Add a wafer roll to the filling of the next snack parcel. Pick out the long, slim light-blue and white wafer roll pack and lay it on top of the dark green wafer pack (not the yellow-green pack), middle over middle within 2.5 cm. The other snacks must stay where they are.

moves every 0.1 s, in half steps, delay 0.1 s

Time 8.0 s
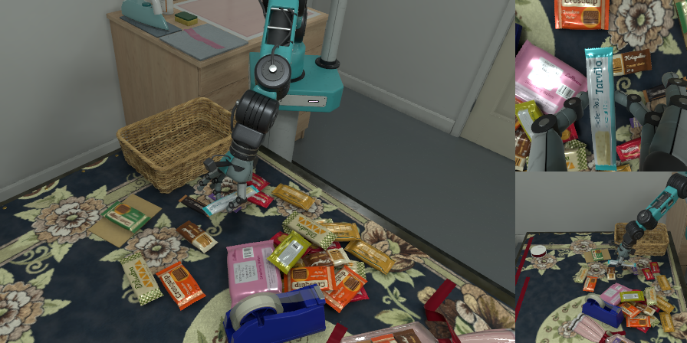C540 R490669421474594477431499572024t500481622i519568620m500519623r481568620

R397504518500482500500
R397506518500484500500
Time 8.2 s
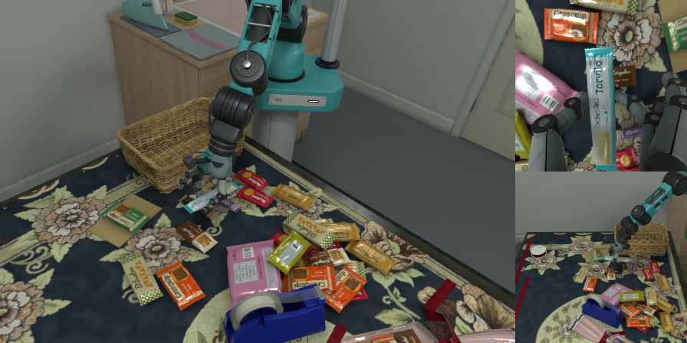C540 R479670423476594475426499567024t500481622i519568620m500519623r481568620

R399510517500484500500
R399514517498484500500
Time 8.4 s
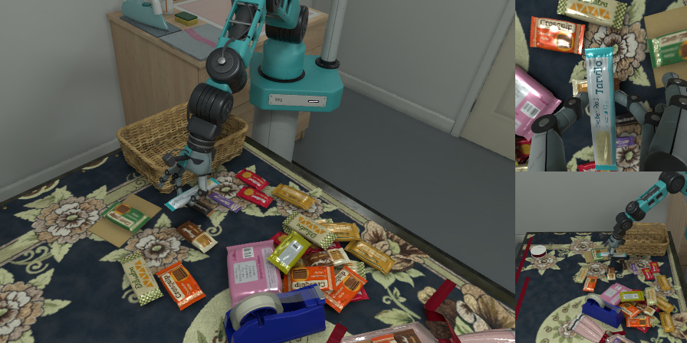C540 R468670425478594473422499563024t500481622i519568620m500519623r481568620

R399516517498484500500
R401518517500486500500
